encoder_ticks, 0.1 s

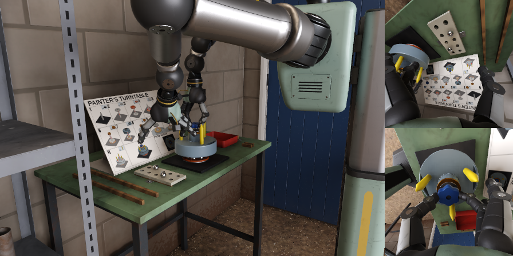R joints 125 13 -133 111 -47 21 -160, 480 -76 159, 0 0 -100, 96 -29 0, 33, tips 0 -27 144, 23 78 145, 0 24 146, -23 77 145. L joints 113 63 -121 133 -45 -11 23, 483 171 169, 36 -38 -85, 67 74 -4, 122, tips 0 71 145, 23 -102 129, 0 -69 147, -23 -102 129. Torso joints 759. Base. Camera -15 979 425, 42 -87 -24, -90 -43 -1
3469,2197,538,3313,1511,2283,228,33,0,-27,144,23,78,145,0,24,146,-23,77,145,3329,2761,668,3558,1535,1923,2307,122,0,71,145,23,-102,129,0,-69,147,-23,-102,129,759,0,0,2048

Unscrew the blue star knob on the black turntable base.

3470,2199,538,3315,1510,2282,230,19,0,-13,140,23,77,146,0,4,138,-23,77,145,3328,2760,668,3558,1535,1923,2308,122,0,71,145,23,-102,129,0,-69,147,-23,-102,129,759,0,0,2048
